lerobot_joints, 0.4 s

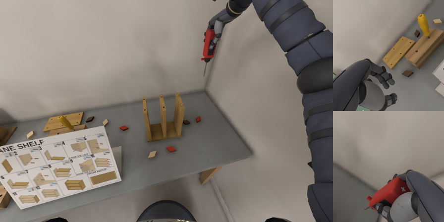R joints 101 28 -65 59 73 -84 15, 702 -198 483, 0 0 -100, 97 25 0, 34, tips 25 29 122, 23 79 125, 4 78 125, -12 65 120, -27 73 109. L joints 89 100 -97 59 124 -58 -54, 352 755 225, 0 0 -100, -100 3 0, 16, tips 15 -31 125, 24 -62 125, 6 -62 125, -9 -40 66, -21 -39 59. Torso joints 779. Base. Head 0 47. Camera 130 0 670, 68 0 -73, 0 -100 0
{"right_j1.pos": 100.8, "right_j2.pos": 27.8, "right_j3.pos": -65.4, "right_j4.pos": 59.0, "right_j5.pos": 72.6, "right_j6.pos": -84.4, "right_j7.pos": 14.9, "right_grip.pos": 36, "right_thumb_x.pos": 25.4, "right_thumb_y.pos": 29.1, "right_thumb_z.pos": 122.4, "right_index_x.pos": 22.5, "right_index_y.pos": 78.8, "right_index_z.pos": 125.5, "right_middle_x.pos": 4.3, "right_middle_y.pos": 77.8, "right_middle_z.pos": 125.4, "right_ring_x.pos": -12.1, "right_ring_y.pos": 65.2, "right_ring_z.pos": 120.4, "right_little_x.pos": -27.1, "right_little_y.pos": 72.6, "right_little_z.pos": 109.4, "left_j1.pos": 88.9, "left_j2.pos": 100.1, "left_j3.pos": -97.3, "left_j4.pos": 58.7, "left_j5.pos": 123.7, "left_j6.pos": -58.1, "left_j7.pos": -53.8, "left_grip.pos": 16, "left_thumb_x.pos": 15.2, "left_thumb_y.pos": -31.4, "left_thumb_z.pos": 124.6, "left_index_x.pos": 23.7, "left_index_y.pos": -62.3, "left_index_z.pos": 125.4, "left_middle_x.pos": 6.5, "left_middle_y.pos": -61.8, "left_middle_z.pos": 124.8, "left_ring_x.pos": -9.5, "left_ring_y.pos": -40.5, "left_ring_z.pos": 65.5, "left_little_x.pos": -21.3, "left_little_y.pos": -39.1, "left_little_z.pos": 59.3, "t1.pos": 778.6, "forward.pos": 0.0, "left.pos": 0.0, "turn_left.pos": 0.0, "pan.pos": 0.0, "tilt.pos": 47.0}

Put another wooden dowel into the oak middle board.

{"right_j1.pos": 101.0, "right_j2.pos": 27.8, "right_j3.pos": -65.4, "right_j4.pos": 59.2, "right_j5.pos": 72.6, "right_j6.pos": -84.5, "right_j7.pos": 15.0, "right_grip.pos": 20, "right_thumb_x.pos": 26.2, "right_thumb_y.pos": 75.0, "right_thumb_z.pos": 94.1, "right_index_x.pos": 20.2, "right_index_y.pos": 42.4, "right_index_z.pos": 114.2, "right_middle_x.pos": 5.0, "right_middle_y.pos": 65.6, "right_middle_z.pos": 122.3, "right_ring_x.pos": -12.1, "right_ring_y.pos": 65.2, "right_ring_z.pos": 120.4, "right_little_x.pos": -27.1, "right_little_y.pos": 72.7, "right_little_z.pos": 109.4, "left_j1.pos": 88.1, "left_j2.pos": 106.4, "left_j3.pos": -110.5, "left_j4.pos": 59.3, "left_j5.pos": 133.0, "left_j6.pos": -44.4, "left_j7.pos": -54.1, "left_grip.pos": 17, "left_thumb_x.pos": 15.0, "left_thumb_y.pos": -31.2, "left_thumb_z.pos": 124.6, "left_index_x.pos": 23.6, "left_index_y.pos": -62.1, "left_index_z.pos": 125.3, "left_middle_x.pos": 6.5, "left_middle_y.pos": -61.8, "left_middle_z.pos": 124.8, "left_ring_x.pos": -9.5, "left_ring_y.pos": -40.5, "left_ring_z.pos": 65.3, "left_little_x.pos": -21.1, "left_little_y.pos": -39.1, "left_little_z.pos": 58.9, "t1.pos": 778.7, "forward.pos": -0.1, "left.pos": 0.0, "turn_left.pos": 0.0, "pan.pos": -0.1, "tilt.pos": 47.1}
